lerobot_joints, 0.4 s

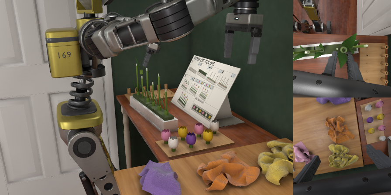R joints 119 66 -100 87 -77 112 -157, 418 -400 393, -8 0 -100, 0 100 0, 110. L joints 99 63 -101 110 -74 105 -145, 335 305 254, -38 8 -92, 21 98 0, 23. Torso joints 453. Base. Camera -81 -1122 546, 27 91 -31, 96 -29 -4
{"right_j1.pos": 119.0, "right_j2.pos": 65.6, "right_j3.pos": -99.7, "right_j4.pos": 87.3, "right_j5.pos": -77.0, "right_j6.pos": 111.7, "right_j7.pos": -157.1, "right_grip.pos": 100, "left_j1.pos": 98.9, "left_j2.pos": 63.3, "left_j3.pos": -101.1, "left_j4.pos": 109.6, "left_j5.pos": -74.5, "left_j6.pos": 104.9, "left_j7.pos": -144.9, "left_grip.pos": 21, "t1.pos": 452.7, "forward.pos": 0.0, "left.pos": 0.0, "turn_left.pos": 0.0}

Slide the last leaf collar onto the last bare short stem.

{"right_j1.pos": 119.0, "right_j2.pos": 65.7, "right_j3.pos": -99.7, "right_j4.pos": 87.3, "right_j5.pos": -77.0, "right_j6.pos": 111.7, "right_j7.pos": -157.2, "right_grip.pos": 100, "left_j1.pos": 98.6, "left_j2.pos": 62.4, "left_j3.pos": -100.9, "left_j4.pos": 110.3, "left_j5.pos": -74.0, "left_j6.pos": 104.4, "left_j7.pos": -143.2, "left_grip.pos": 0, "t1.pos": 452.7, "forward.pos": -0.2, "left.pos": 0.0, "turn_left.pos": 0.0}
